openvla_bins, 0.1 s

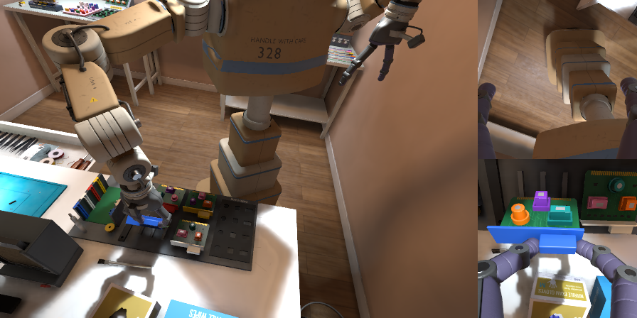R -233 166 578, -11 68 72, 98 18 -3, 34, tips 0 -25 146, 0 25 147. L 351 -227 615, -11 68 72, -92 21 -33, 126, tips 0 75 146, 0 -74 147. Base. Camera 689, 11 -68 -72

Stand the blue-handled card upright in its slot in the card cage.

124 122 124 124 127 128 37 128 132 126 128 123 126 128 128 128 128 128 128 255 128 128 128 128 128 128 128 128 128
